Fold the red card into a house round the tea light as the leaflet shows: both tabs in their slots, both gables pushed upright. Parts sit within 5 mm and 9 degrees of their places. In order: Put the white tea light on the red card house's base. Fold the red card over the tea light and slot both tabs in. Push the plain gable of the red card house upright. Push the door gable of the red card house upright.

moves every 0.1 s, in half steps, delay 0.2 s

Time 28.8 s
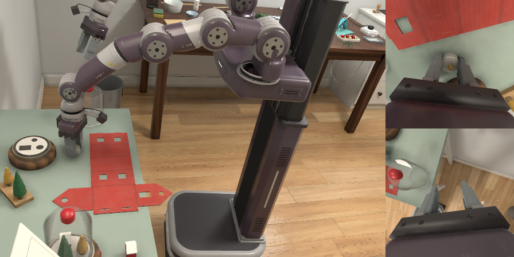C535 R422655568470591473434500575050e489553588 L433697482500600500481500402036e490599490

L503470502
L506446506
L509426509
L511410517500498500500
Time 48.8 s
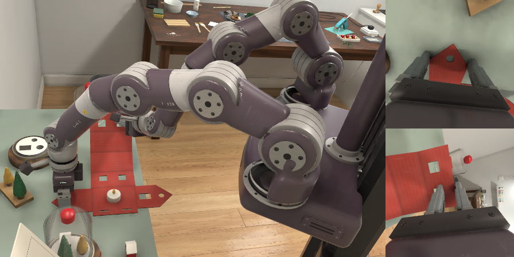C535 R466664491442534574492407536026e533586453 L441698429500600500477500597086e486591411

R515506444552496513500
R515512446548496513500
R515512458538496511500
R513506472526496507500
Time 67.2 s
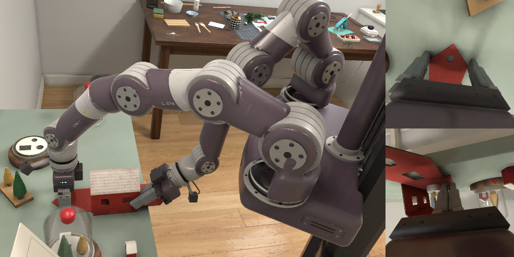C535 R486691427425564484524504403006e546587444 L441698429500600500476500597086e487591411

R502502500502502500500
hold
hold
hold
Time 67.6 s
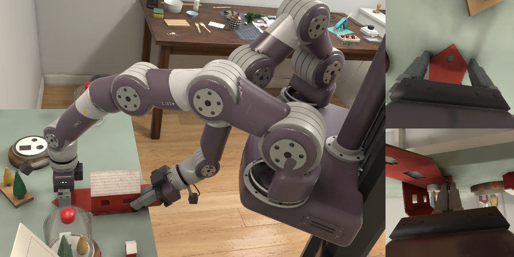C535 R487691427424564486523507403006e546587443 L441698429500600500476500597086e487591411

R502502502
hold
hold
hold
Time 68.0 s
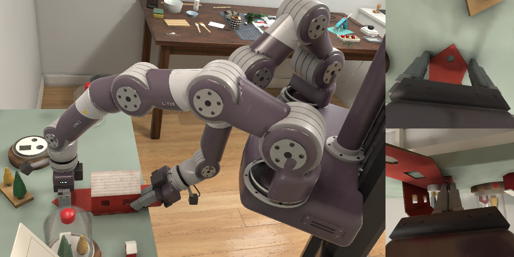C535 R487692428424564486523507403006e546588443 L441698429500600500476500597086e487591411

R500502504
R500502506
R498502508
R498502510
R498502510
R498502508502500500500
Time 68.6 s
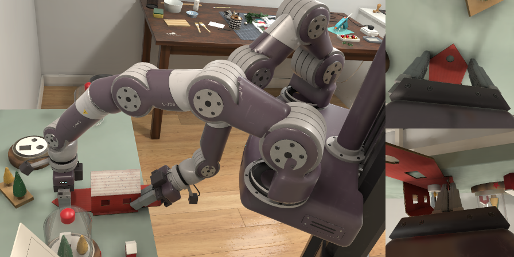C535 R487692428424564486523507403006e545588444 L441698429500600500476500597086e487591411

R498502508
R498502510
hold
R500502502
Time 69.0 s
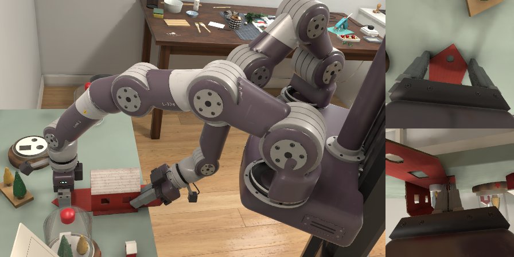C535 R486692430425564486524507403006e545588445 L441698429500600500476500597086e487591411

R502504498
R502504496
R502506496
hold
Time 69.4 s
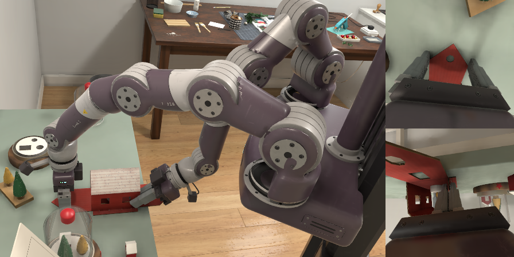C535 R486692430424564486523507403006e545588445 L441698429500600500476500597086e487591411

hold
R502504498500500500522
R502502498
hold
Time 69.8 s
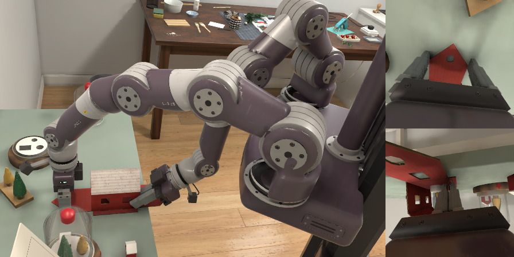C535 R486693430424564486523507403017e545589444 L441698429500600500476500597086e487591411

R502496500
R514492504
R526484509
R540472515500500498500
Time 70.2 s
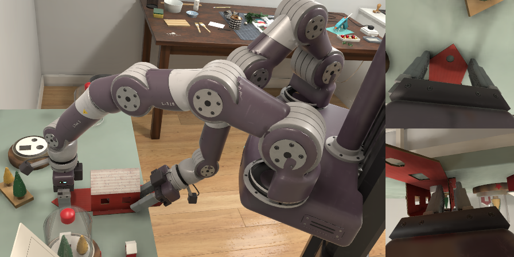C535 R487692430424564487523507403028e545588444 L441698429500600500476500597086e487591411

R548458521500500496500
R535442527500500492500
R517430534498500486493
R499422536498500482500
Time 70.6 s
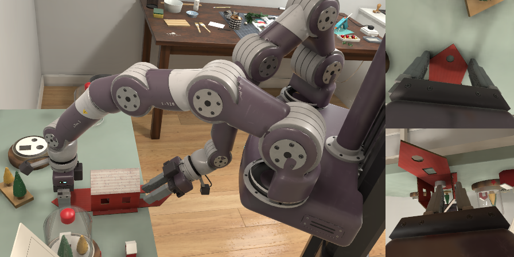C535 R496683434427567486524506403028e549577447 L441698429500600500476500597086e487591411

R483420534498500482492
R464432523498502486500
R448450511498502488495
R434472495
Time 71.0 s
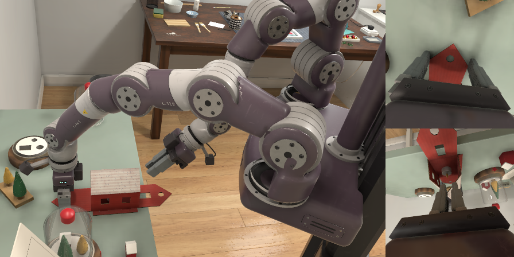C535 R493667441435575485524501403013e551559456 L441698429500600500476500597086e487591411

R428492487500500498494
R438508485
R456516487
R476516494
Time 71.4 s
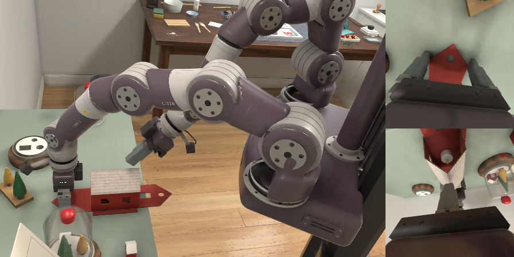C535 R478665439438577485524500403000e546559456 L441698429500600500476500597086e487591411

R490514498
R496510498
R498512498
hold
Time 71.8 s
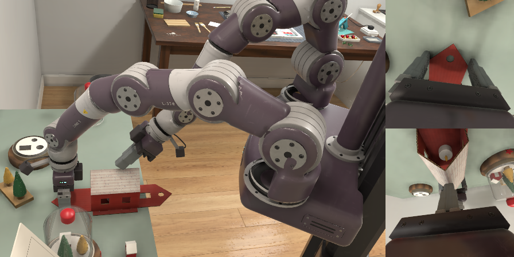C535 R475667438438577485524500403000e543563455 L441698429500600500476500597086e487591411

hold
R498508498 L504502500
R498506498 L504498500
L504488500
L506478500
L510466500
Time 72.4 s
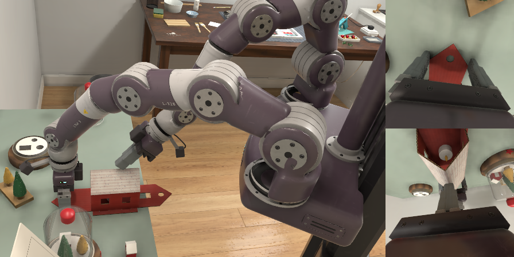C535 R475667438438577485524500403000e543562455 L441697429500600500476500597086e487590411

L516458502
L524454504
L530454507500500498500
L532460509
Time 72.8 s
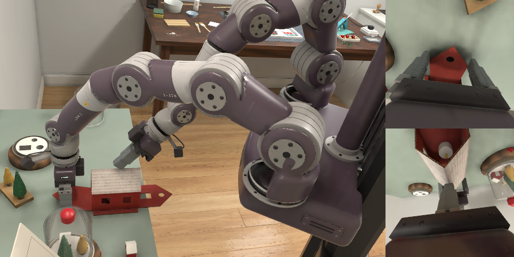C535 R474667438437576485524500403000e543562455 L443691429499600500476499597086e488581411

L534470511
L528480509
L520486504
L512492502
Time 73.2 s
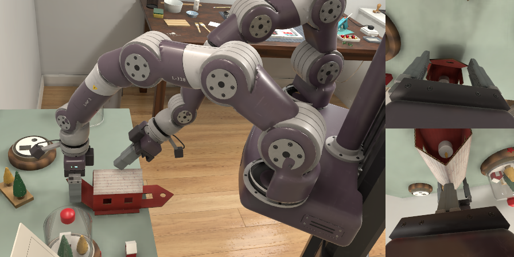C535 R474668438437576485524500403000e543563455 L449684431499600500477499597086e491573413

hold
hold
hold
L502496500500500500514
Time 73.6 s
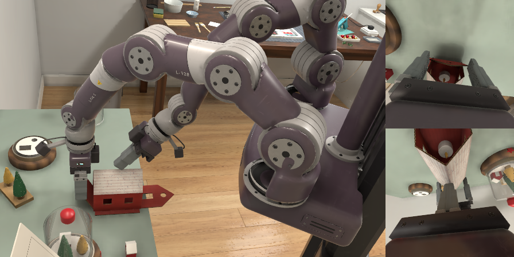C535 R474668438437576485524500403000e543563455 L451683431500600500477500597086e492572413

hold
hold
hold
L498498500
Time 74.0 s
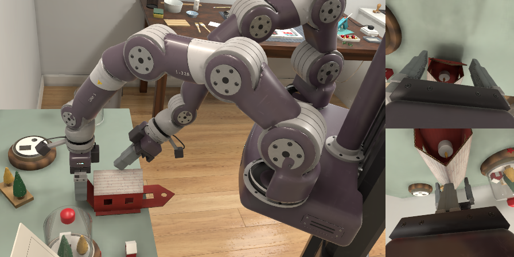C535 R474668438437576485524500403000e543563455 L451682431500600501477499597094e492571413

L492496498
L482490494
L472486491
L470486491500500500460
L480490494500500500460
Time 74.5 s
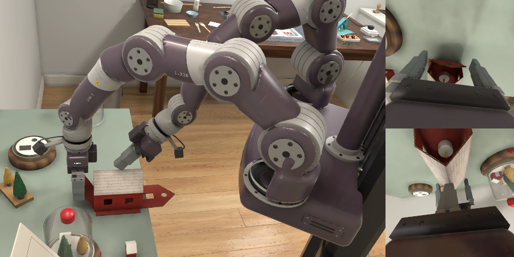C535 R474668438437576485524500403000e543563455 L448681431500600500477500597094e490572412

L488492496500500502460
L496496498500500500476
L502496500
L510496502
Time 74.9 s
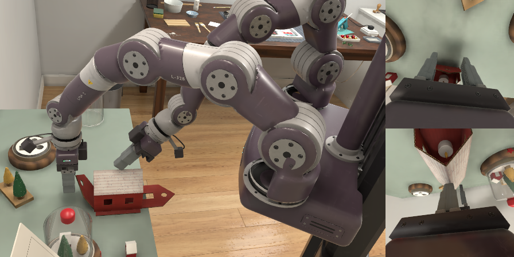C535 R474668438437576485524500403000e543563455 L444680429500600501477499597032e489573411

L520494506500500498500
L530490509500500496500
L534490509500500494500
L534492507502500492500
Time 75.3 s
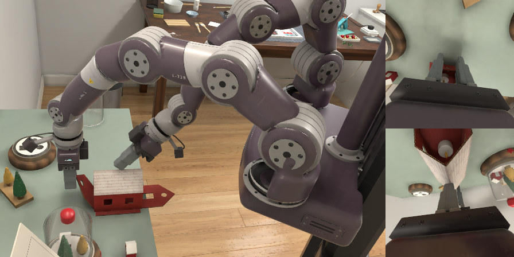C535 R474668438437576485524500403000e543563455 L446679430501600501477500597030e490571411

R504504500 L532496507502500492500
L526498507
L520500504500500496500
L516502502
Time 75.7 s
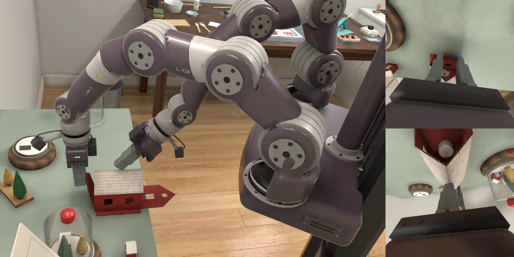C535 R474668438437577485524500403000e543563455 L452677432505600502477500597030e492568412

hold
hold
L502500500
L494498498
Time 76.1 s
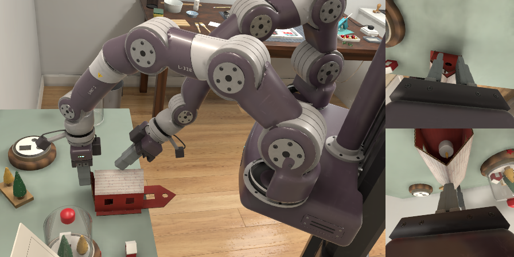C535 R475668438438577485524500403000e543563455 L454677432506600502477500597030e492568412

L486496496
L482494494
L488494496
hold
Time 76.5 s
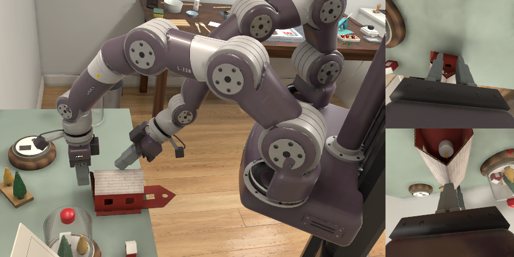C535 R475668438438577485524500403000e543563455 L452677432507600502477500597030e491569411

L500498500
hold
hold
R502506500 L506500500
R502508500 L512502502500502500500
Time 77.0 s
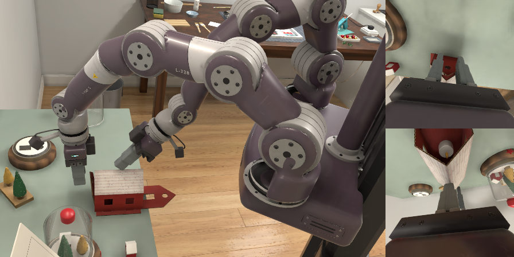C535 R474668438438577485524500403000e543563455 L450676431507600502477500597030e491569411

L518502504500504500500
L524504504500506500500
L522502502
L520502502
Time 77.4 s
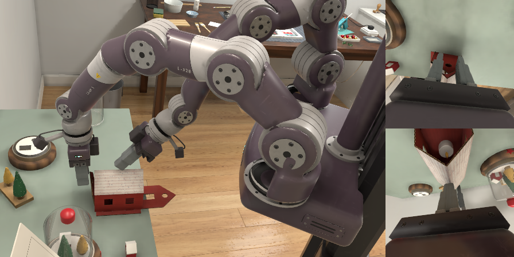C535 R474668438437576485524500403000e543563455 L454677432506600502479500598030e492568412

L516500502
L510500502
hold
hold
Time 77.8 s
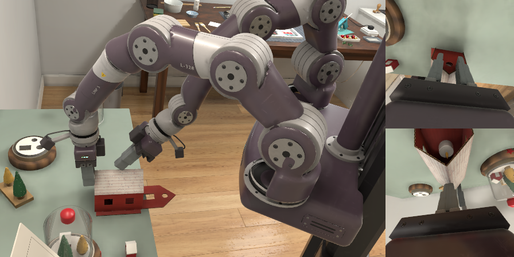C535 R474668438437576485524500403000e543563455 L456677432506600502480500598030e493567413

L498498498
L490496496
L484494496
L482494496
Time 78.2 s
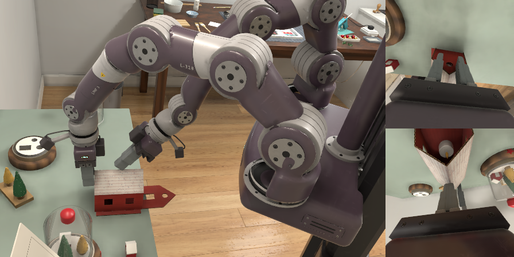C535 R474668438437576485524500403000e543563455 L455677432507600501480500598030e493567412

hold
hold
hold
R502500498 L500498500
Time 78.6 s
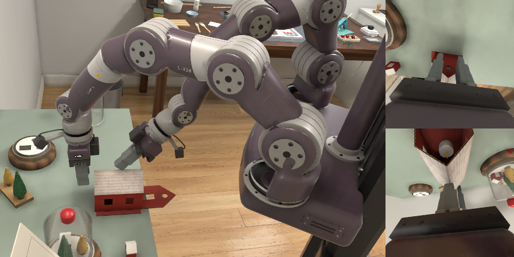C535 R474668438437576485524500403000e543563455 L453676431507600502480500598030e492568412

R504494498 L500496500500500500494
R516488500500502498500 L500484500
R534484503502502496500 L502470500500500500479
R560488507502502486500 L508454500
R582498514505504474524 L520446502500500502470
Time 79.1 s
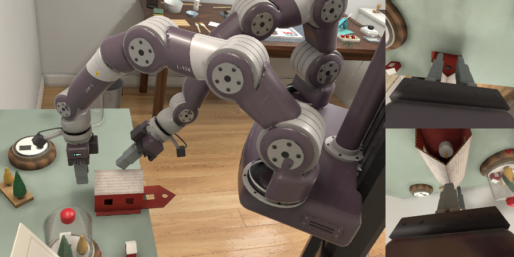C535 R478666438439578486523500403000e545560455 L452673431507600502480500598030e492565411

R592518518507502460500 L540460511498500506500
R588538518509500450540 L556480513498500508500
R562544515509500456539 L548496511498500506500
R538542509509500466500 L532506507500500504500
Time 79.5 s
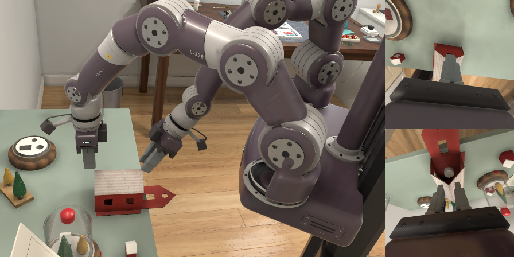C535 R496669441462592490521498402053e547554455 L460665433503600501480500598000e499555412

R526542507509500472500 L524510504500500502500
R524542504509500474519 L522510504500500502500
R524540504508500476500 L518508504
R518538502506500482500 L512508502
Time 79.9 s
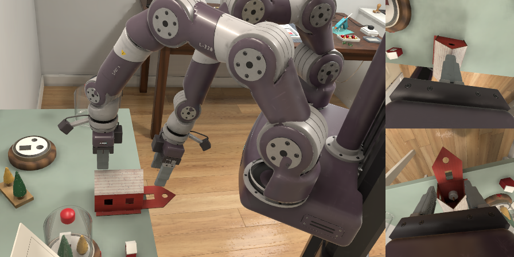C535 R502679443484599495521498402082e533556451 L466667434500600501480499598000e502553414

R516538502504500484500 L506508502
R516538504504500486512 L504508502
R510534504504500490500 L504508502
R506528502502500494500 L502506500
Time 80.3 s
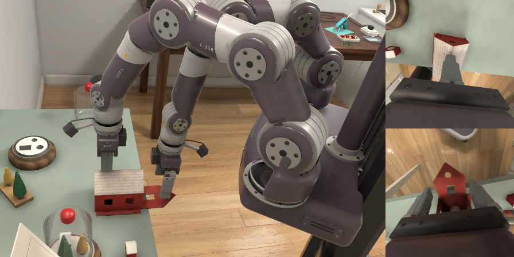C535 R506688443497600499521500402094e528564450 L467669434500600501480499598000e502555414

R504516500
hold
hold
hold
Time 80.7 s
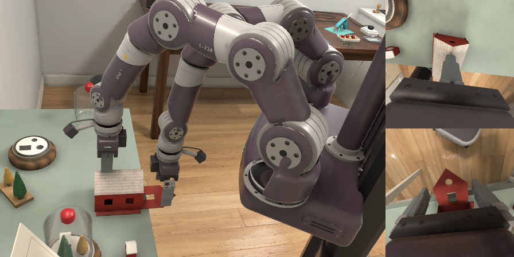C535 R507692444500600500521500402094e527568449 L467670434500600501480499598000e502555415

hold
R502508502 L502506500
R502516502
R502524502
R500526502
R500520500
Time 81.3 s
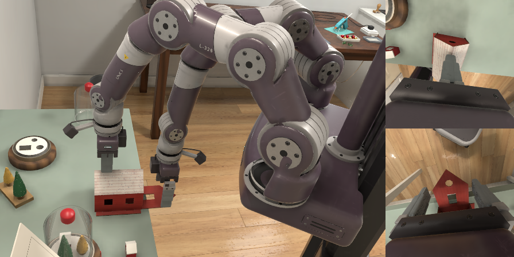C535 R507694444500600500521500402094e526571449 L467670434500600501480499598000e502555415

R502510500
hold
hold
R500500500500500500482
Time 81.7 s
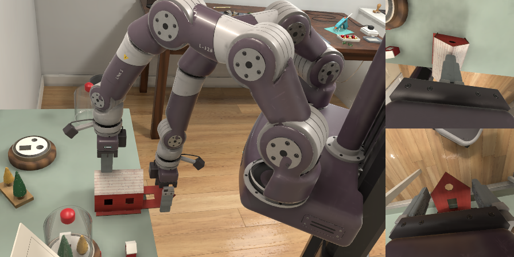C535 R507698444500600500521500402094e525574449 L467670434500600501480499598000e502555415

hold
hold
R502498500
hold
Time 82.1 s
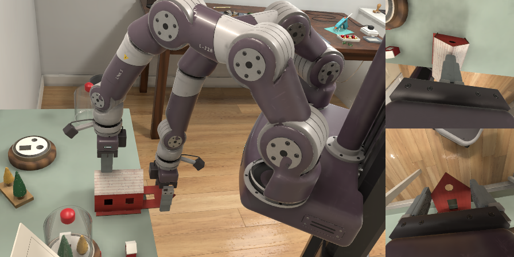C535 R507698444500600500521500402085e525574449 L467670434500600501480499598000e502555415

hold
R502494500
R500486500
R496474500
R490464498
R480456496 L506508500
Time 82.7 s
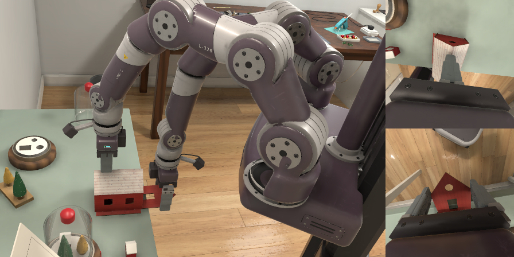C535 R507697444501600500521500402085e525572449 L467670434500600501480499598000e502555414

R472454493
R464458491
R460464491
R464472491
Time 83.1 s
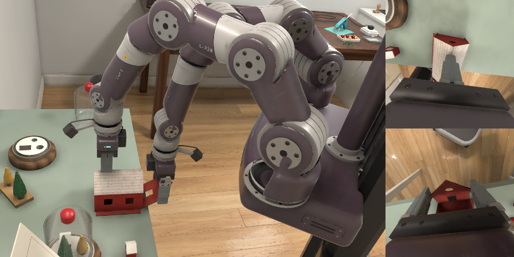C535 R503689443502600501520500402085e526566450 L467670435500600501480499598000e502555415

R474482493
R486490496
hold
hold
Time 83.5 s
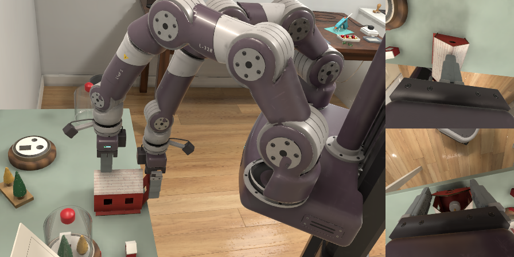C535 R497684442501600501521500402086e526564450 L467670435500600501480499598000e502555415

R498496498500500502514
hold
hold
hold
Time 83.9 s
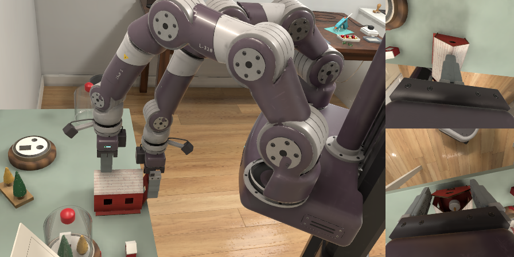C535 R497684442501600501520501402094e526564450 L467670435500600501480499598000e502555415

R504496502
R512494504
R522490506
R532484509
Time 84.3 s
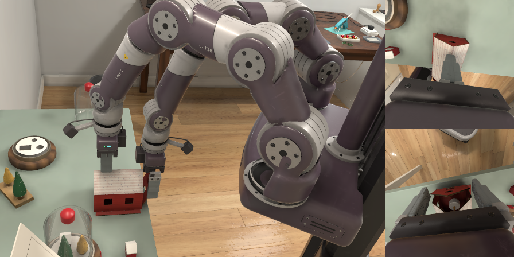C535 R497683442500600501521501402094e527563450 L467670435500600501480499598000e502555415

R532480509500500500460
R524486506500500500460
R516492504500500500460
R508496502500500500466
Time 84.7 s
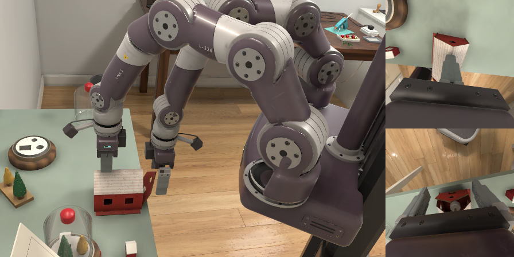C535 R503680443500600500520500402064e529558450 L467670435500600501480499598000e502555415

R498498500
R492496498
R484492498498500502500
R474490495498500506500
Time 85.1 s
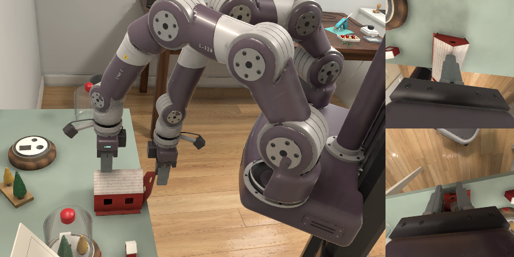C535 R503680443500600500520500402030e529558450 L467670435500600501480499598000e502555415

R470490493498500508500
R470492493498500508500
R474494493500500506500
R480496496500500504500
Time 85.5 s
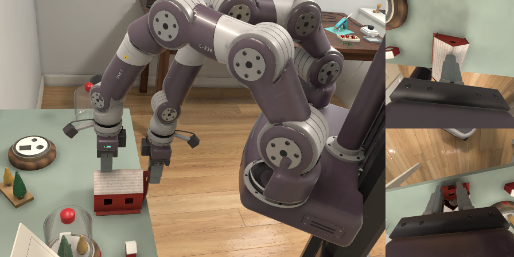C535 R497678442495600499521500402030e529558451 L467670435500600501480499598000e502555415

R486498498
R492498498
R494498498
hold
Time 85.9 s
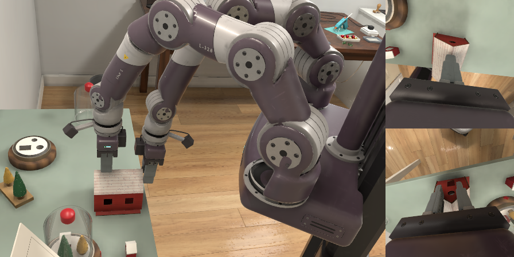C535 R494678442494600499520500402030e528559451 L467670435500600501480499598000e502555415

R500496500
R508494502
R514494502
R520494504
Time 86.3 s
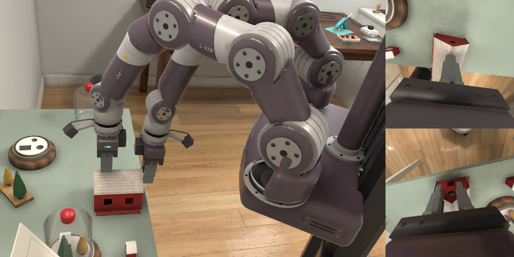C535 R494677442494600499520500402030e529558451 L467670435500600501480499598000e502555415

R518496504
hold
hold
hold
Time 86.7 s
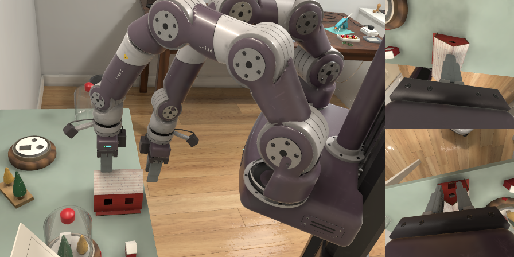C535 R497677442493600499521500402030e530556451 L467670435500600501480499598000e502555415

R504484500500500498500 L504500498
R504466500500500496505 L504492498
R506444500502500494500 L504484498
R508422502502500492520 L500472500
